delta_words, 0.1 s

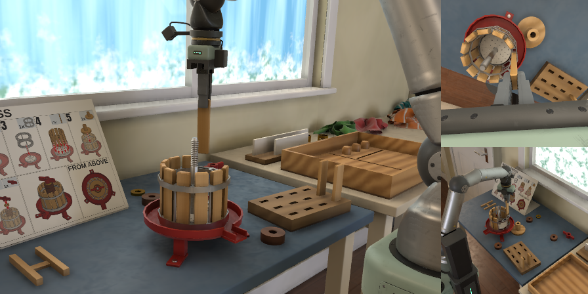R -30 138 986, 0 100 0, 26 0 96, 9. Base. Camera 434, 1 23 97, 100 -3 0

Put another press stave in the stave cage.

R right 1 down 10 near 1 ccw 1 close 9 B500500500
